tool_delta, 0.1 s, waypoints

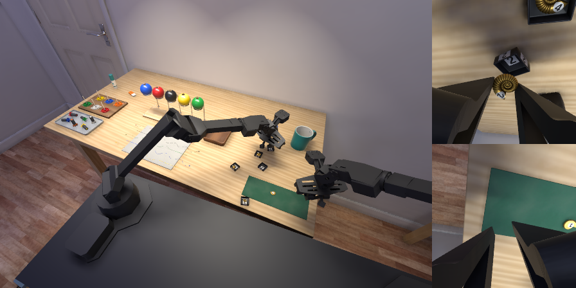R 325 624 334, 0 99 14, -100 1 -5, 18. L 256 650 619, 41 86 31, -60 0 80, 21. Camera 707, 0 73 69, 100 0 0

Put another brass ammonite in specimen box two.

R500501500500500500500 L497504507499499497497
